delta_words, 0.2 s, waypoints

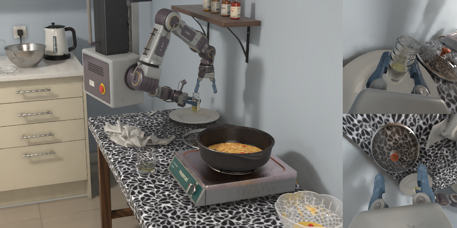R 159 615 2179, 0 100 1, -100 0 5, 72. L 134 772 2501, 90 17 -40, -41 0 -91, 39. Base. Camera 869, 0 32 95, 100 0 0

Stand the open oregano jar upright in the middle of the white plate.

R right 0 L right 0 close 39
